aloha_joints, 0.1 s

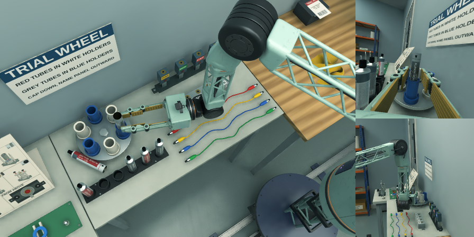R joints -30 74 108 -41 -91 -1, 721 650 1023, 33 94 -1, 94 -33 0, 44. Torso joints 333. Base. Camera 263 751 2099, 31 -24 -92, -53 -85 4
[-0.521, 1.291, 1.883, -0.711, -1.588, -0.018, 0.25, 0.333, 0.000, 0.000, 0.000]

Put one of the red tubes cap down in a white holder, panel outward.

[-0.506, 1.262, 1.939, -0.718, -1.609, -0.038, 0.25, 0.333, 0.000, 0.000, 0.000]
